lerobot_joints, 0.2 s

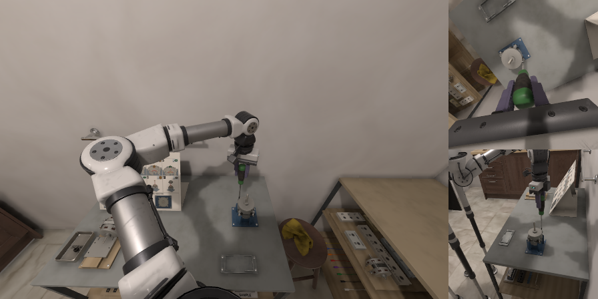R joints -32 109 87 108 71 87 -44, 667 -191 270, 0 0 -100, 52 85 0, 29. Torso joints 659. Base. Camera 255 -20 707, 79 -19 -58, -23 -97 0
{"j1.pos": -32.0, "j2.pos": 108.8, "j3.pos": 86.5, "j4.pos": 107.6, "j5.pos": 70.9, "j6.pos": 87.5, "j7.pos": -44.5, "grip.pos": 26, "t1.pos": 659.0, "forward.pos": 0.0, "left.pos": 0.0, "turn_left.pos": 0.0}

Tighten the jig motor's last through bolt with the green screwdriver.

{"j1.pos": -32.3, "j2.pos": 109.1, "j3.pos": 86.7, "j4.pos": 107.8, "j5.pos": 70.7, "j6.pos": 87.0, "j7.pos": -75.3, "grip.pos": 0, "t1.pos": 659.7, "forward.pos": 0.0, "left.pos": 0.0, "turn_left.pos": 0.0}
